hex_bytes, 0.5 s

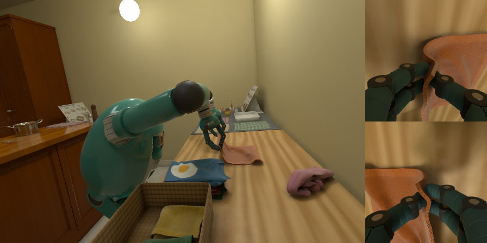R 127 292 850, 27 96 -6, -93 28 22, 0, tips 0 -7 146, 12 6 147, -12 6 148. L 166 295 1043, 19 93 -33, 94 -27 -22, 0, tips 0 9 146, 12 -4 147, -12 -3 147. Base. Camera 1156, -2 18 98, 99 12 0

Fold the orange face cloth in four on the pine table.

7FA85C7F77B07F17F5FFF8008008008008008008008008008037A67F784F7F77E6FFF800800800800800800800800800800800800
